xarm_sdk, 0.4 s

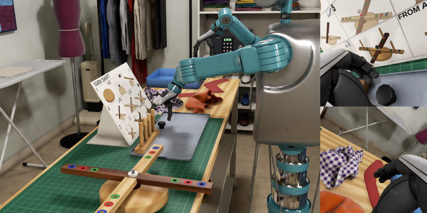R 505 -335 276, 0 0 -100, 98 -20 0, 96, tips 15 -12 123, 21 106 124, 4 106 125. L 568 32 47, -1 0 -100, -64 -77 0, 57, tips 15 -11 124, 24 -83 125, 6 -83 125. Base. Camera -201 1489 624, 45 -84 -30, -89 -46 -3
right.set_servo_cartesian([505.1, -334.9, 276.1, -180.0, -0.2, 78.3])
right.set_gripper_position(850)
right.move_thumb(15.0, -12.0, 123.1)
right.move_index(21.2, 105.6, 124.3)
right.move_middle(4.0, 106.3, 125.3)
left.set_servo_cartesian([568.0, 32.1, 47.1, 179.9, 0.3, -39.6])
left.set_gripper_position(509)
left.move_thumb(15.3, -10.7, 124.3)
left.move_index(23.8, -83.3, 125.5)
left.move_middle(6.5, -83.2, 125.1)
base.move(0.0, 0.0, 0.0)

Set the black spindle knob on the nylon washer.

right.set_servo_cartesian([505.0, -334.8, 276.1, -180.0, -0.2, 78.3])
left.set_servo_cartesian([567.6, 31.2, 36.0, 180.1, -0.2, -39.6])
left.set_gripper_position(297)
left.move_thumb(15.4, -23.6, 124.3)
left.move_index(23.8, -70.3, 125.5)
left.move_middle(6.5, -70.2, 125.1)
base.move(-0.2, 0.1, 0.0)
